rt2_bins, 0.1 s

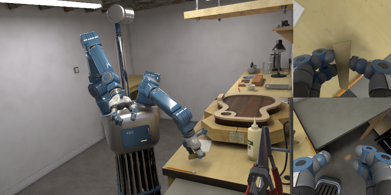R 567 -110 285, 66 12 -74, 18 -98 0, 39, tips 0 -32 116, 15 30 117, -15 30 117. L 621 201 60, -5 31 -95, 100 5 -3, 18, tips 0 22 107, 16 -20 109, -15 -17 109. Camera 1591 -262 634, -94 24 -25, 27 96 -10

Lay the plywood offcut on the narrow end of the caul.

0 128 128 128 128 128 128 168 128 128 128 128 128 128 128 128 128 126 133 134 126 128 124 247 128 128 128 128 128 128 128 128 128
